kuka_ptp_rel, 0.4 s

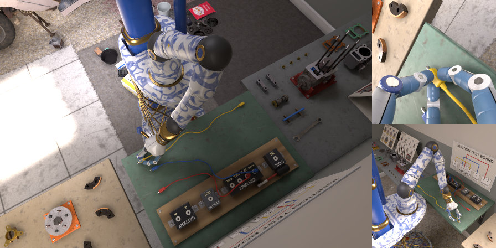R joints -14 47 -36 138 -113 19 12, 332 -277 18, -1 -70 -72, 0 72 -70, 9, tips 0 -9 145, 13 6 146, -12 6 146. Torso joints 520. Base. Camera 647 -227 1013, -33 18 -93, 51 86 -2

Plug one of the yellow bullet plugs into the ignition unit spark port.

PTP_REL {A1 -3.68, A2 -2.36, A3 -4.50, A4 0.77, A5 5.05, A6 -2.49, A7 -6.45}
GRIP(0.0)
SET_thumb({thumb_x 0.0, thumb_y 2.4, thumb_z -1.3})
SET_index({index_x -4.1, index_y -2.2, index_z -2.4})
SET_middle({middle_x 4.2, middle_y -2.4, middle_z -2.5})
